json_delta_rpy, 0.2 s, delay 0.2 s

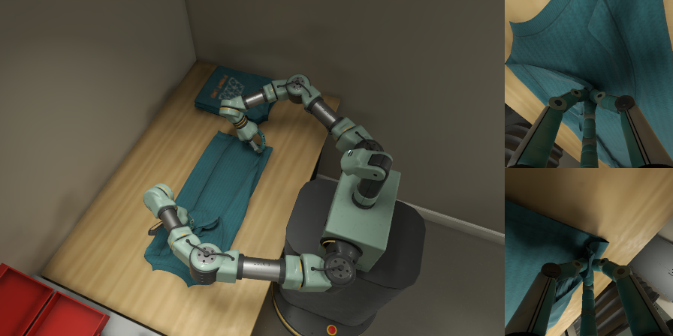R 461 -280 40, -55 1 -84, -84 1 55, 3, tips 0 -9 145, 6 6 147, -10 5 144. L 577 192 66, -23 0 -97, 97 -1 -23, 1, tips 0 9 147, 7 -3 147, -7 -3 148. Base. Camera 131 572 1297, 22 -50 -84, -93 -36 -3

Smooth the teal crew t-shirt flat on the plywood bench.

{"right": {"grip": 0.23}, "left": {"position": {"x": 0.9, "y": -0.3, "z": -1.0}, "grip": 0.30}}
